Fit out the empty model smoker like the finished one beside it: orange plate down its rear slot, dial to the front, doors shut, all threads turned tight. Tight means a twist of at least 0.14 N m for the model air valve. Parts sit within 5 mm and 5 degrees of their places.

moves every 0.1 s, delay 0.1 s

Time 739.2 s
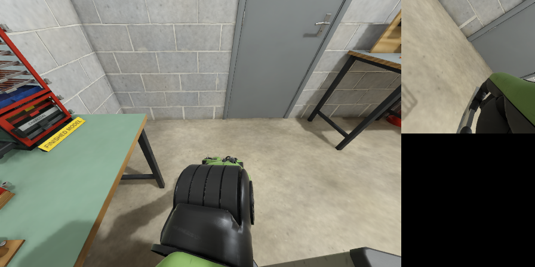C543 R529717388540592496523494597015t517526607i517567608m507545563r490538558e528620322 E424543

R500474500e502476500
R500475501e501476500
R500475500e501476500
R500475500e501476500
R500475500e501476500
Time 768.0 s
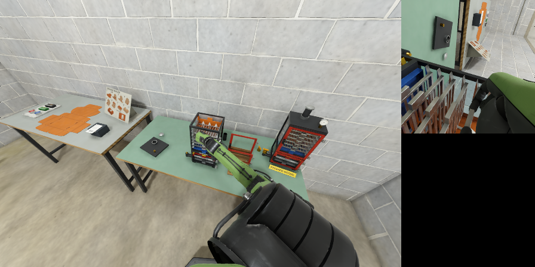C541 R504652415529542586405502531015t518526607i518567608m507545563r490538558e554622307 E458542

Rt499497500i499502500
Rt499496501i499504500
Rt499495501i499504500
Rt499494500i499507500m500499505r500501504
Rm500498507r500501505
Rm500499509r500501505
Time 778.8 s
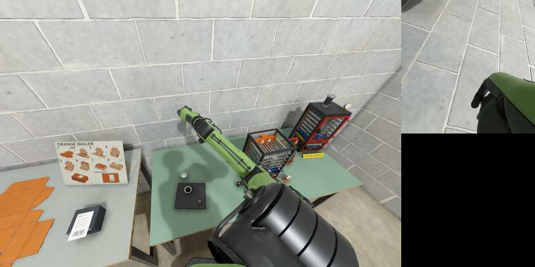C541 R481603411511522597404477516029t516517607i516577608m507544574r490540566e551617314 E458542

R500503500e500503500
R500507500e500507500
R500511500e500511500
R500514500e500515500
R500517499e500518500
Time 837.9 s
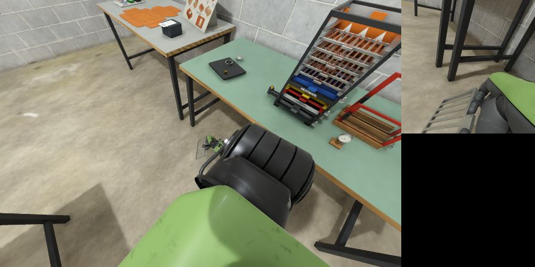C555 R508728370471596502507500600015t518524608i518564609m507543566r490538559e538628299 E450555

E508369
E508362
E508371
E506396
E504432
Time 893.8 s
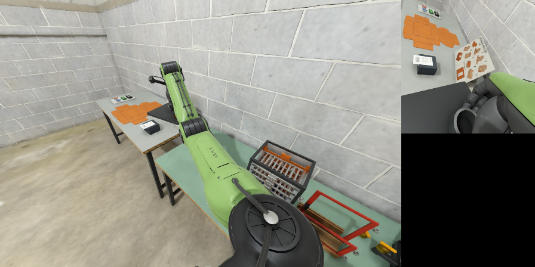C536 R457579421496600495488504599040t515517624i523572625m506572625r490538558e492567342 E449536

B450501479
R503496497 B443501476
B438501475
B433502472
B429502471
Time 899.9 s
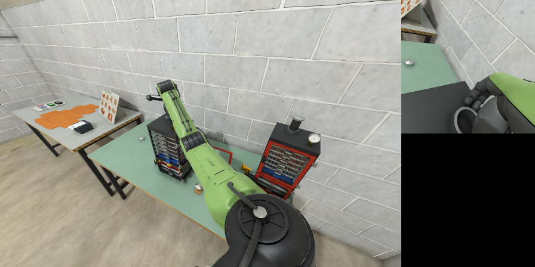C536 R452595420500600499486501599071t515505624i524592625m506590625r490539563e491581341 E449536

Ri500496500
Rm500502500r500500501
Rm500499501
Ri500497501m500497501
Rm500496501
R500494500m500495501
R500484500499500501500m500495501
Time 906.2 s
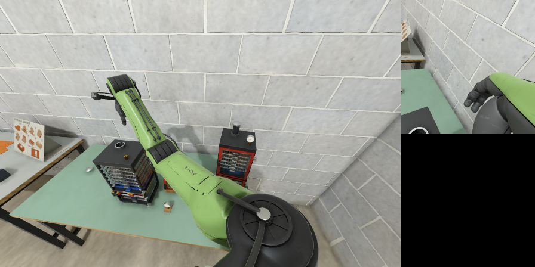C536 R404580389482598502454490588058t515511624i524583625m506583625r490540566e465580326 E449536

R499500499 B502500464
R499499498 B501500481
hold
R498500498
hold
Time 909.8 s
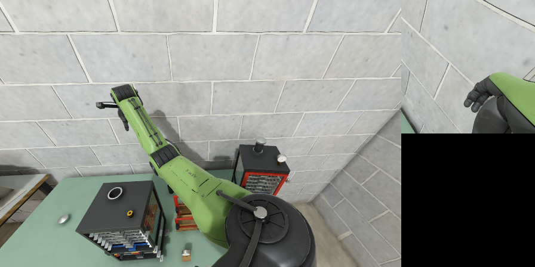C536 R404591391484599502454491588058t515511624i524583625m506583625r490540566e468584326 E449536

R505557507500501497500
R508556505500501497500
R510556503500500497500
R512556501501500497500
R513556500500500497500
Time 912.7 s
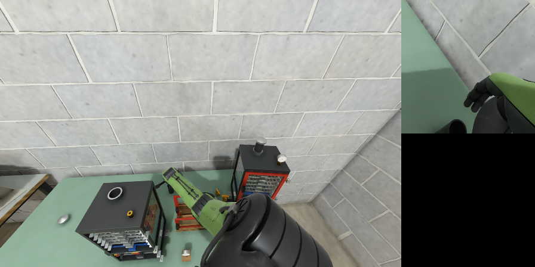C536 R444697381505600503450500587058t515511624i524583625m506583625r490540566e502629307 E449536

hold
hold
R502503499
R503506499500500499500
R503510499
R501511500500500500500
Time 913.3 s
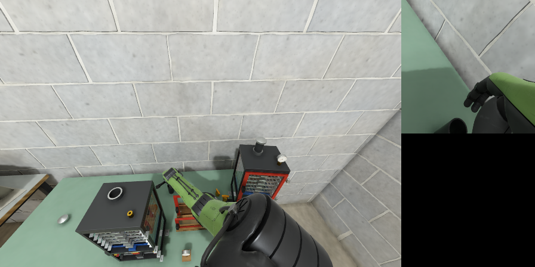C536 R445699381505600503450500587058t515511624i524583625m506583625r490540566e502629307 E449536

R499513500500500501500
R499512500
R500512500
R501511499
R501511498499500501500
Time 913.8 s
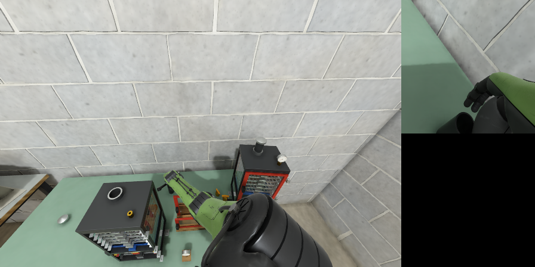C536 R445705381505600502450500587058t515511624i524583625m506583625r490540566e499627308 E449536

R501510498
R500506499
R500502500500500500500
hold
R500499500
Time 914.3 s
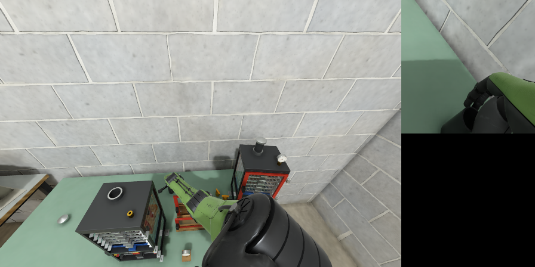C536 R445709381504600502450500587058t515511624i524583625m506583625r490540566e497626309 E449536

hold
hold
Rt500505500i500496500m500496500
Rt500506500i500495500m500495500
Ri500495500m500495500
Rt500504500i500495500m500495500
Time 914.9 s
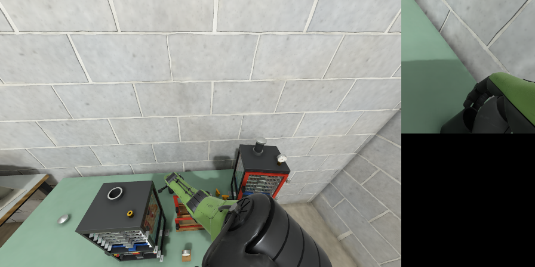C536 R445708381504600502450500587051t515514624i524580626m506580625r490540566e498626309 E449536

Rt500504500i500495500m500495500
Ri500495500m500495500
Rt500504500i500495500m500495500
Rt500504500i500495500m500495500
Rt500504500i500494500m500495500
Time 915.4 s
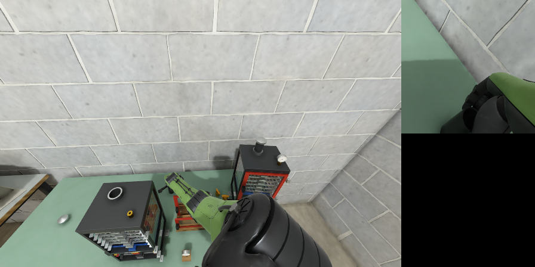C536 R445708381504600502450500587038t515520624i524573626m506572625r490540566e498626309 E449536

Rt500499500i500494500m500495500
Rt500506499i500497499m500498499
Rt501519495i499493497m500494497r500500497
Rt503531490i498489496m499490495
Rt503531490i498486496m499487495r500500497
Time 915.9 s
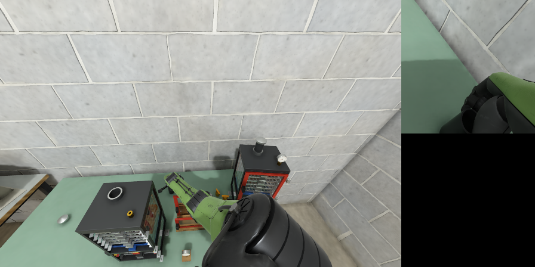C536 R445709381504600502450501587032t515522624i524569625m506569625r490540565e498626309 E449536

Rt503526492r500500497
Rt502520495i499488497m500490497r500500497
Rm500491497r500500497
Rr500501497
hold
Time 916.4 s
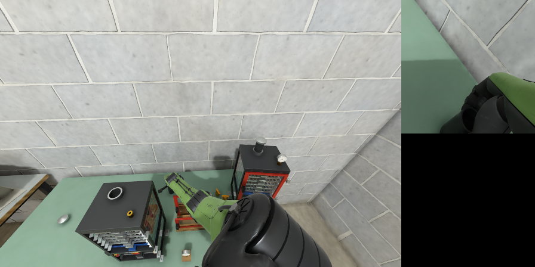C536 R445709381504600502450501587031t515523624i524569625m506568625r490540560e498626309 E449536

Rr500497499
hold
hold
hold
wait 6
R499494501
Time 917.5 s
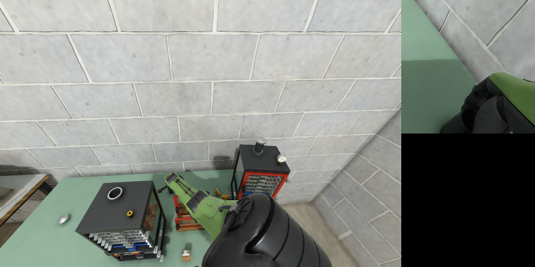C536 R445709381504600502450500587031t515523624i524569625m506568625r490538558e497626309 E449536

R499488502
R499483502501500499500
R499482501
R500481500
R500481499500500499500
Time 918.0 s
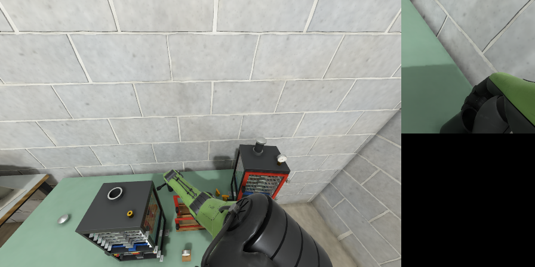C536 R444702382505600503450500587031t515523624i524569625m506568625r490538558e500628308 E449536

R500483498500500499500
R500485498
R500491499
hold
hold
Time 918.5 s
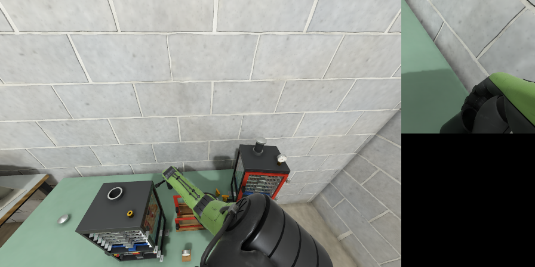C536 R445695381506600503450500587031t515523624i524569625m506568625r490538558e504630307 E449536

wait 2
E509499
E533498
E566495
E596493
E611492
E606493
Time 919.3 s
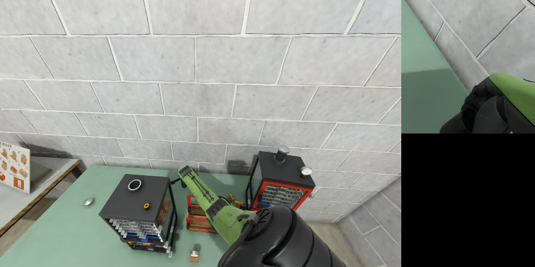C535 R477695388507600502469500595031t515523624i524569625m506568625r490538558e519630304 E461535

E580495
hold
hold
hold
hold
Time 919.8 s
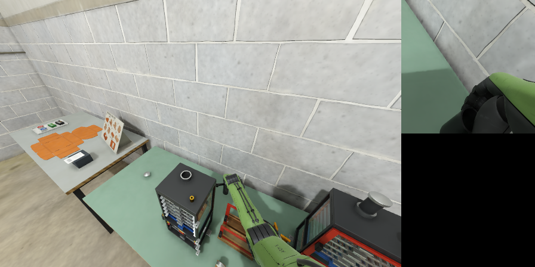C533 R540696384507600499508500600031t515523624i524569625m506568625r490538558e547630289 E483534

hold
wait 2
R496490506
R492480514500499500500
R486467523
R483460526500499500500
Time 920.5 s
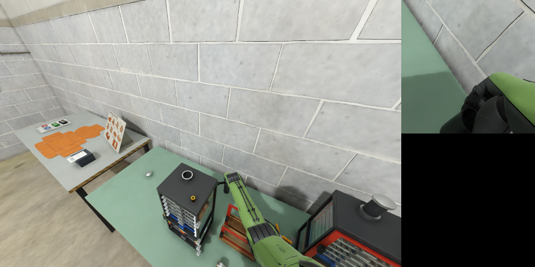C533 R539692386507600499508500600031t515523624i524569625m506568625r490538558e546629291 E484534

R482453528500498501500
R482452526
R483451524500498501500
R483450522500498501500
R483448520500497500500
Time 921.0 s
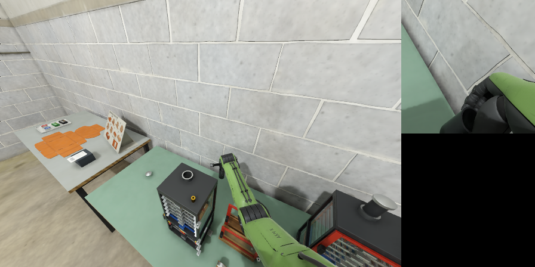C533 R531670399506600499505500600031t515523624i524569625m506568625r490538558e541621303 E484534

R483448518500497500500
R484447516500497501500
R485446514500498501500
R486445512500497501500
R486445510500497500500
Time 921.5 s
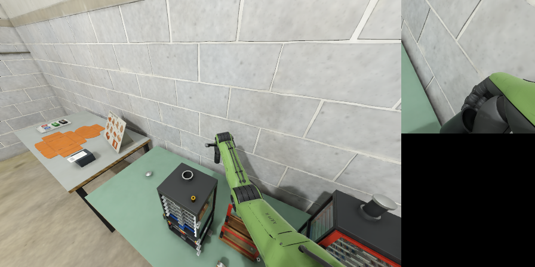C533 R523643408505600500501500600031t515523624i524569625m506568625r490538558e535609313 E484534

R487445507500497500500
R487445505500497500500
R488444503500497500500
R489443501500496500500
R489445499501496500500
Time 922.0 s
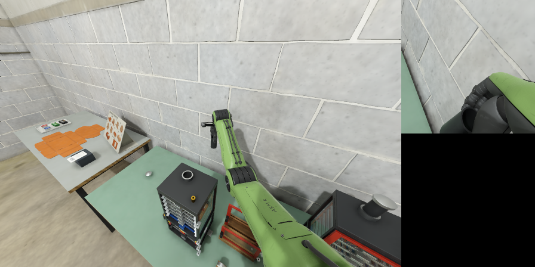C533 R516615412504600500495500600031t515523624i524569625m506568625r490538558e530594321 E484534

R490448497501497500500
R493458496500497500500
R495469496
R497485498
R499494500
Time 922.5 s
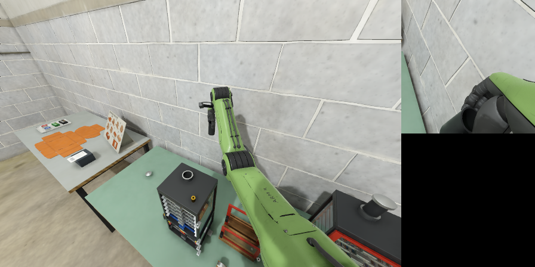C533 R512591411504600501489500599031t515523624i524569625m506568625r490538558e527582326 E484534

R500500500500500500500
hold
hold
B499500500
B491500499
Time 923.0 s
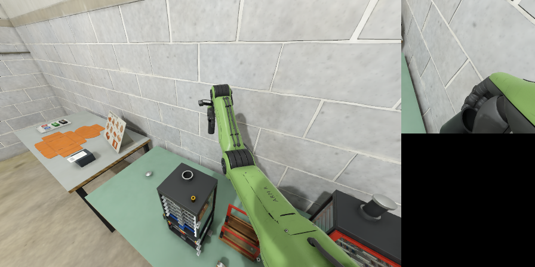C533 R512590410504600501489500599031t515523624i524569625m506568625r490538558e527581326 E484534

B476500499
B459500499
B448500499
B445500498
B451500498
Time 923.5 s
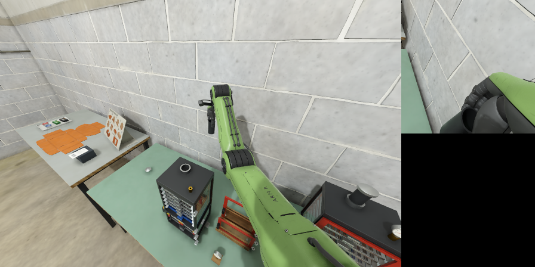C533 R512591410504600500489500599031t515523624i524569625m506568625r490538558e527581325 E484534

B462500498
B479500499
B488500504
B484500515
B467499529
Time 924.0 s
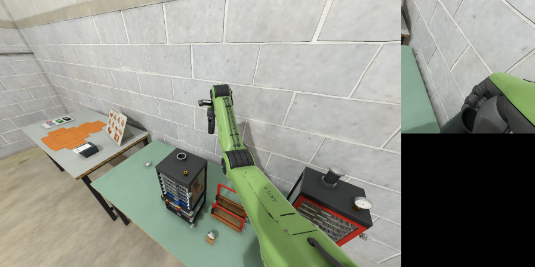C533 R512590410504600501489499599031t515523624i524569625m506568625r490538558e526581327 E484534

R499496495 B453498541
B445498545
B446498543
R501500500 B455499536
B470499526
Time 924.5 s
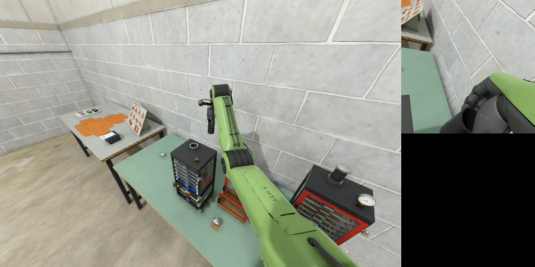C533 R512589411504600501489499599031t515523624i524569625m506568625r490538558e527581328 E484534

hold
R500503505
hold
hold
hold
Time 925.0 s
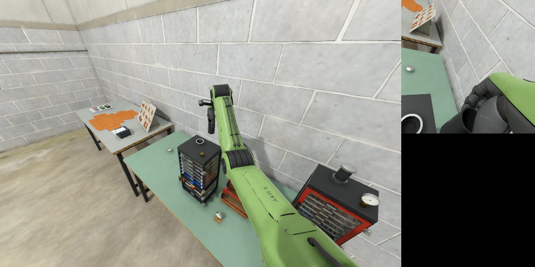C533 R512590410504600501489500599031t515523624i524569625m506568625r490538558e527581325 E484534

hold
hold
hold
hold
hold
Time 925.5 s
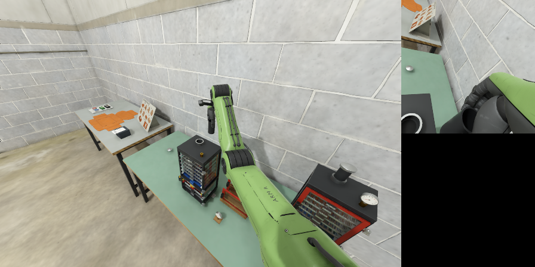C533 R512590410504600501489500599031t515523624i524569625m506568625r490538558e527581326 E484534

R499500499
R491504498500498500500
R480509497500495500500
R469514495500493500500
R465517493500492500500
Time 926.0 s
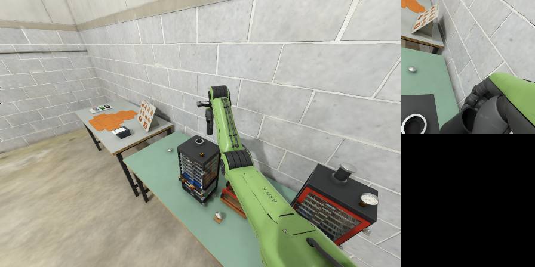C533 R508592410504600501486500599031t515523624i524569625m506568625r490538558e525582326 E484534

R469515493500493500500
R478510494500494500500
R488505497
R495502499
hold
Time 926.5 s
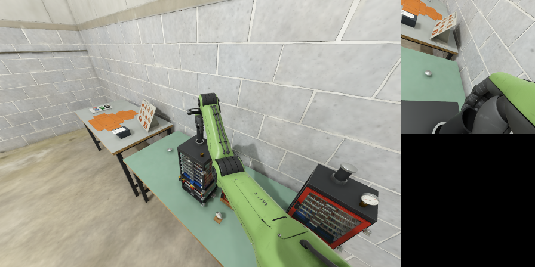C533 R496598407504600501475500597031t515523624i524569625m506568625r490538558e519586323 E484534

hold
hold
hold
R499504500
R500508500
R500511500
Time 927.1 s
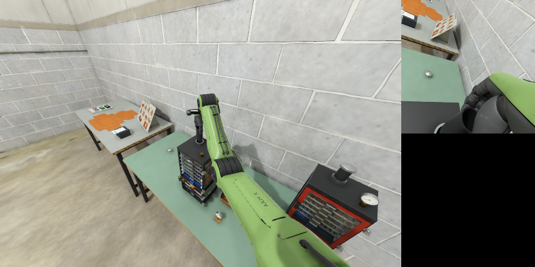C533 R495599407504600501475500597031t515523624i524569625m506568625r490538558e518586323 E484534

R500509500
R500506500
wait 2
R500500500
R500502500501499500500
R500504500502499500500
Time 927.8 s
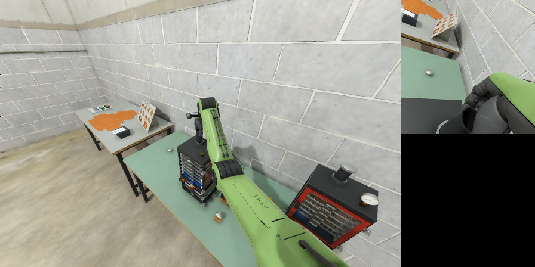C533 R495603407504600501475500597031t515523624i524569625m506568625r490538558e519589322 E484534

R500506500
R500506499
R500507499
R499508500
hold
